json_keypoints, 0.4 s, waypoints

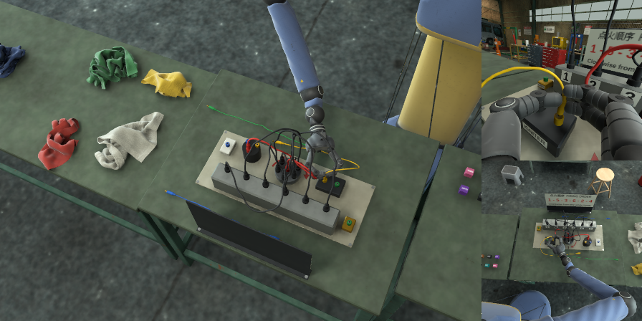R 722 -251 948, 81 58 -13, 59 -81 6, 1, tips 0 -11 156, 15 11 158, -15 14 159. Base. Camera 1499 11 2623, -36 -31 -88, -50 86 -9
{"arm": {"points": [625.5, -320.4, 963.0, 716.3, -242.8, 947.1, 728.6, -259.7, 948.3], "thumb": [0.0, -10.7, 155.5], "index": [15.2, 11.1, 158.2], "middle": [-15.2, 14.5, 159.3]}, "base": [0.0, 0.0, 0.000]}

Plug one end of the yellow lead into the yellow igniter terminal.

{"arm": {"points": [621.8, -319.0, 955.7, 712.8, -241.7, 939.8, 724.5, -257.9, 941.0], "thumb": [0.0, -1.7, 150.3], "index": [15.2, 3.1, 153.8], "middle": [-15.2, 2.5, 154.3]}}
